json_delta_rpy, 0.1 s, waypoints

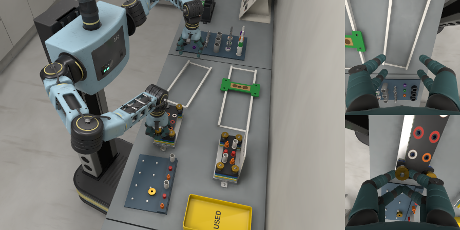R 371 -85 79, 0 0 -100, 89 47 0, 18, tips 18 -18 130, 19 17 131, -19 4 126, -19 -5 126. L 295 355 171, 0 0 -100, -96 -27 0, 67, tips 19 41 131, 19 -41 131, -19 -41 131, -19 41 131. Base. Camera 799 -768 1115, -31 58 -75, 88 47 1

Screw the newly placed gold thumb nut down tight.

{"right": {"position": {"x": -5.1, "y": -1.3, "z": 0.6}, "rotation": {"roll": -0.1, "pitch": 0.0, "yaw": -15.9}, "grip": 0.04, "thumb": {"thumb_x": 0.7, "thumb_y": 33.5, "thumb_z": -19.7}, "index": {"index_x": 0.0, "index_y": -45.0, "index_z": -34.0}, "middle": {"middle_x": 0.0, "middle_y": -31.8, "middle_z": -26.0}, "ring": {"ring_x": 0.0, "ring_y": 31.8, "ring_z": -25.9}}, "left": {"position": {"x": 0.2, "y": 0.9, "z": -0.4}, "rotation": {"roll": 0.0, "pitch": -0.1, "yaw": 0.0}, "grip": 0.61, "thumb": {"thumb_x": 0.0, "thumb_y": 0.1, "thumb_z": 0.0}, "index": {"index_x": 0.0, "index_y": -1.3, "index_z": 0.0}, "ring": {"ring_x": 0.0, "ring_y": 1.6, "ring_z": 0.0}}, "base": {"forward": 0.0, "left": -0.1, "turn_left": 0.0}}
